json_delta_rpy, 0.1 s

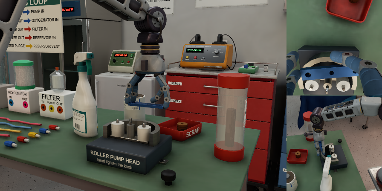R 754 -238 152, 0 0 -100, 5 -100 0, 53, tips 18 -68 146, 18 1 142, -18 59 147, -18 -70 146. Base. Camera -42 -624 352, 87 45 -20, 46 -89 0

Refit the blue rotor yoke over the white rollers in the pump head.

{"arm": {"position": {"x": -18.6, "y": 3.0, "z": -0.2}, "rotation": {"roll": -0.1, "pitch": 0.0, "yaw": -1.7}}}
